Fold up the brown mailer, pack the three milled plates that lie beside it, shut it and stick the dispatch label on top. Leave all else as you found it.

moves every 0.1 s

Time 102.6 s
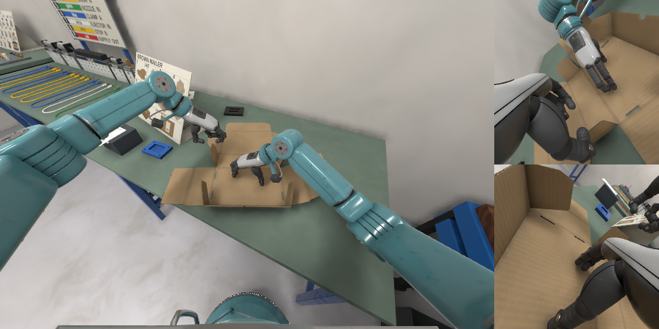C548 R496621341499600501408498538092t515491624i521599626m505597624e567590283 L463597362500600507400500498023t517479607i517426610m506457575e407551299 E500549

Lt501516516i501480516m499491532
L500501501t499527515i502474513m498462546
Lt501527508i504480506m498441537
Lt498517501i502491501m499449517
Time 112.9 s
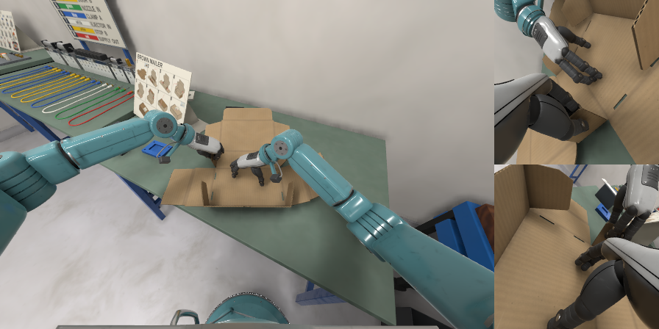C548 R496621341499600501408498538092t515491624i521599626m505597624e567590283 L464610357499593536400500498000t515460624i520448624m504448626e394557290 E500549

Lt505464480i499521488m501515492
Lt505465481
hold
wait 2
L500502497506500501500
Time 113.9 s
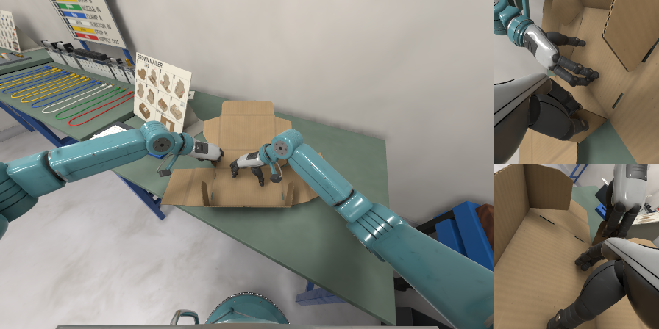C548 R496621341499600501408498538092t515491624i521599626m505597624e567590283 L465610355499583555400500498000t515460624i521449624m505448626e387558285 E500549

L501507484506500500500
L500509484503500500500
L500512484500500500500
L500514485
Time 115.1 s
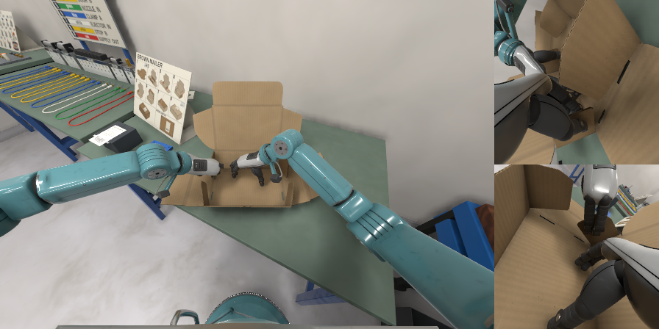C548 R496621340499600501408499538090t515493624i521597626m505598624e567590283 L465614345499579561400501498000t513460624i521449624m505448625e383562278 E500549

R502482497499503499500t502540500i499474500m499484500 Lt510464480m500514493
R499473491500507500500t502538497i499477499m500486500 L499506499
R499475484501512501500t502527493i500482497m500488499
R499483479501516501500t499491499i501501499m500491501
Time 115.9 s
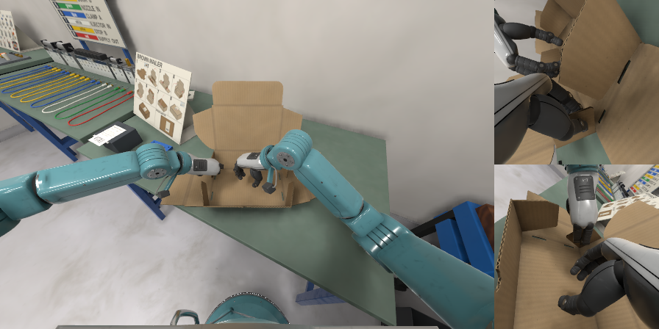C548 R496609330498600503421497562039t515520624i521574625m504575626e570594278 L465614345499579561400501498000t514460624i521449624m506448625e383562278 E500549

hold
R500500500500500500500 L500500500500500500500
hold
Lt510464480m499515492
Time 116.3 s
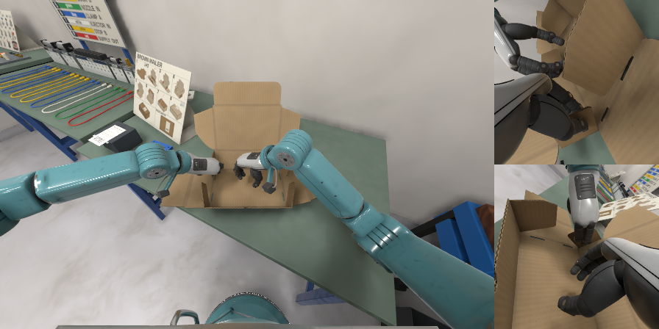C548 R497609330498600503421497562040t515520624i521574625m504575626e570594278 L465613345500578562400501498000t514460624i521449624m506448626e383562278 E500549

hold
hold
R499498494500505501500
R499495486501511501500 Lt511464479m501514492
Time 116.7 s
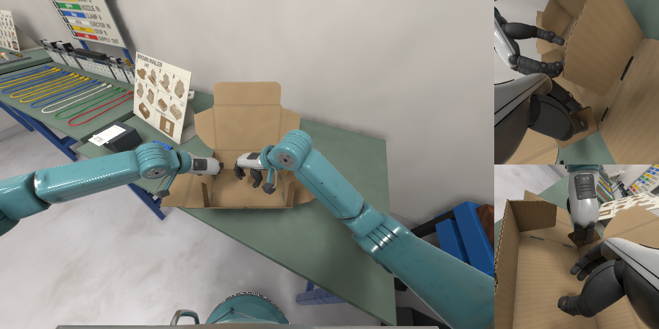C548 R496609329498600503423496564040t515520624i521574625m504575626e570594278 L465613345500579562400501498000t514460624i521449624m504448626e383562278 E500549

R499493480502516501500
R499492477502518501500
R499491476502519501500e493508491
R499491475502519501500e495503498
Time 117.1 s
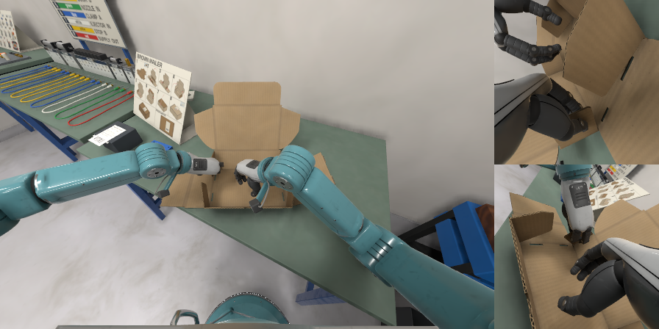C548 R496605320497600507441493581040t515520624i521574625m504575626e568598273 L465613345500579562400501498000t514460624i521449624m503448626e383562278 E500549

R499491475501519501500e495500502
R499491476501519501500e493496506 L499504500
R499491476501519501500e491493510
R497491476502517501500e489490515
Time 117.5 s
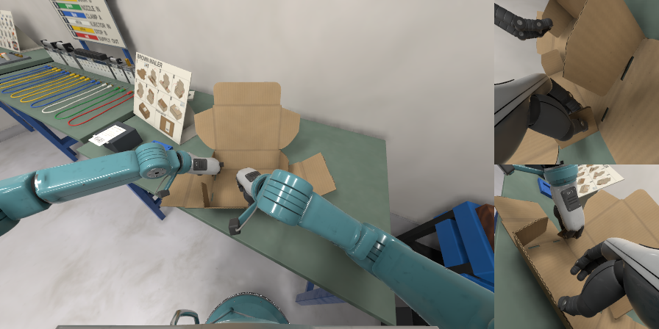C548 R496601310498599510467490594040t515520624i521574625m504575626e565597275 L465613345500579562400501498000t514460624i521449624m503448626e383562278 E500549

R494492481502512502500e501467536
R497496488500509501500e512441552
R503500493499509500500e510436548
R503500493499508500500e500444535
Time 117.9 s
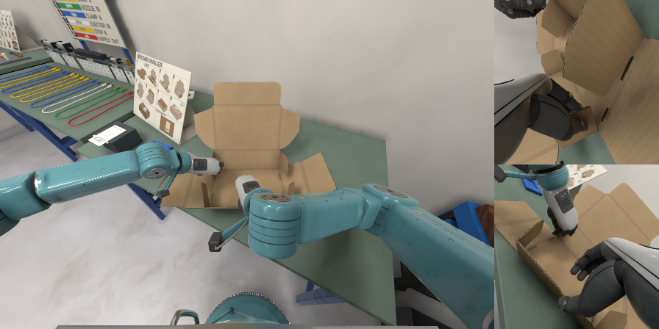C548 R495599303498599513482487598040t515520624i521574625m504575626e567578292 L465613345500579562400501498000t514460624i521449624m503448626e383562278 E500549

R501499493499507500500e493451526
R501508499500507500500e493463516
R501520506500507500500e497482507
R500527512e503499500
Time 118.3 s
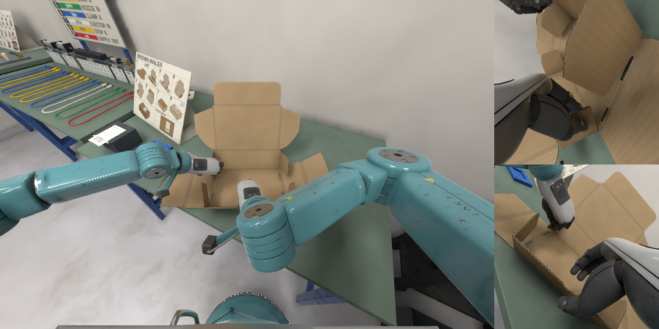C548 R495603303499599514493486599040t515520624i521574625m504575626e565563300 L465613345500579562400501498000t514460624i521449624m503448626e383562278 E500549

R500529516499502500500e507507497
R500520512
R500508505
Lt512464479
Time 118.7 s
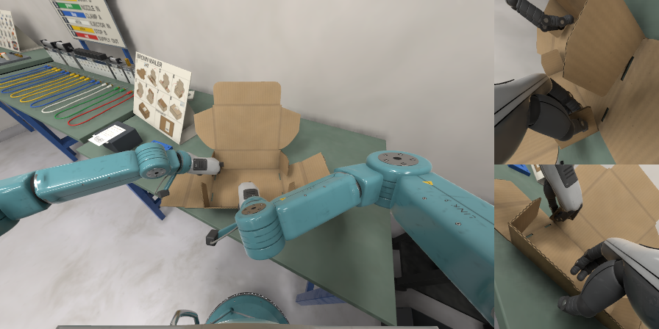C548 R495611307499599513495487599040t515520624i521574625m504575626e567565299 L465613345500579562400501498000t514460624i521449624m503448626e383562278 E500549

hold
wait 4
R499500501
hold
hold
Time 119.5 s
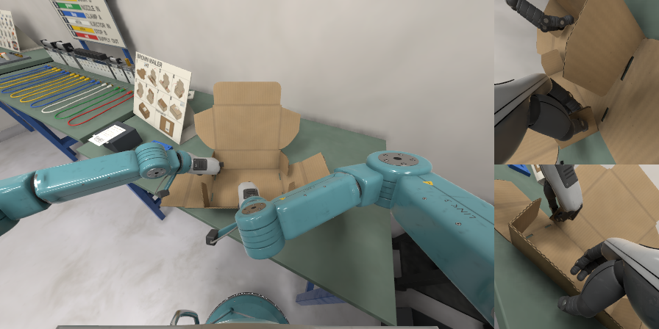C548 R495611307499599513494487599040t515520624i521574625m504575626e567565299 L465613345500579562400501498000t514460624i521449624m503448626e383562278 E500549

R500500500
hold
Rt500505500i500496500m500495500
hold
Rt500505500i500496500m500494500
Rt500504500i500496500m500494500
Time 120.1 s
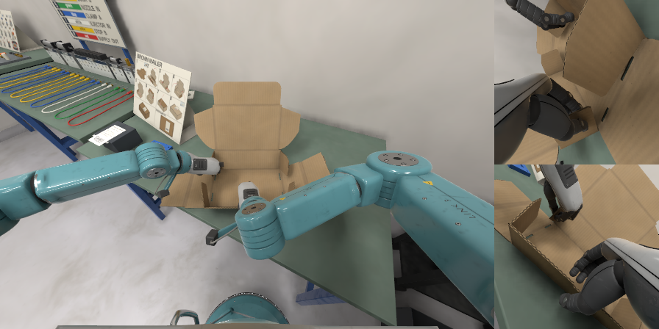C548 R495611307499599513494487599029t515525624i521570625m504569626e567565299 L465613345500579562400501498000t514460624i521449624m503448626e383562278 E500549

Rt500504500i500496500m500494500
Rt500504500i500496500m500494500
Rt500504500i500496500m500494500
Rt500504500i500496500m500494500
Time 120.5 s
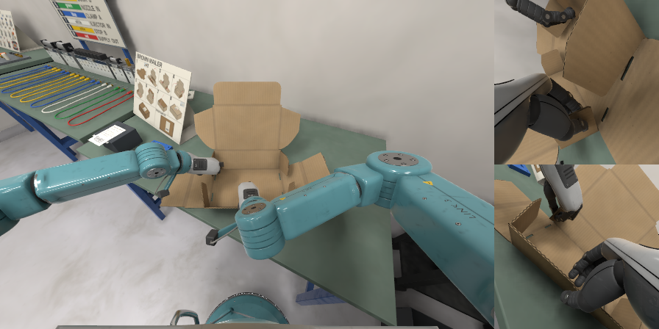C548 R495611307499599513494487599018t516529624i521565625m504561626e567565299 L465613345500579562400501498000t514460624i521449624m503448626e383562278 E500549

Rt500504500i500496500m500494500
Rt500504500i500496500m500494499
Rt499504500i500496500m500494499
Rt499504500i500495500m500495500
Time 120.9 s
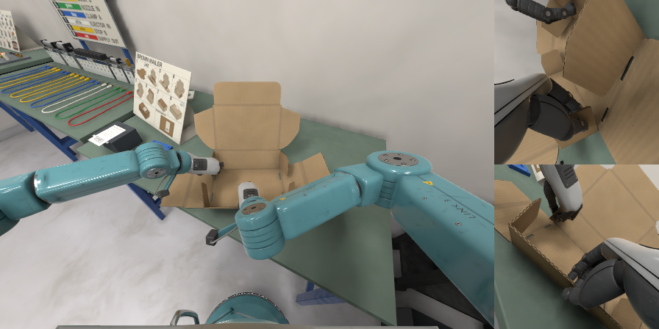C548 R495611307499599513494487599008t515534624i521560625m504554625e567565299 L465613345500579562400501498000t514460624i521449624m503448626e383562278 E500549

Rt500505500i500495500m500496500
Rt500505500i500495500m500499500 Lt513464479
Rt500500499i500495500
Rt500499499i500495500
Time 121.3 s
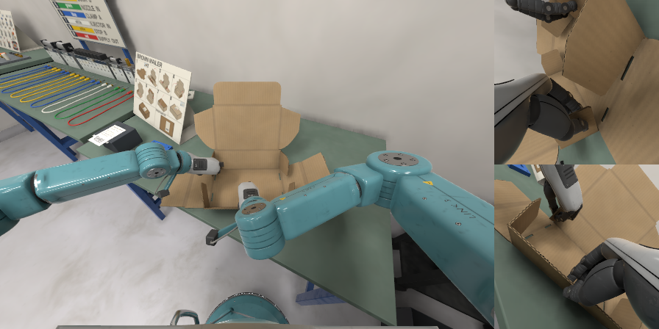C548 R495611307499599513494487599003t515536625i521554626m504553626e567565299 L465613345500578562400501498000t515460624i521449624m503448626e383562278 E500549

Rt500506498i500498499m500497499
Rt502522493i499490495m500493497
Rt504534485i498482490m501489494
Rt505537481i498478488m501486492
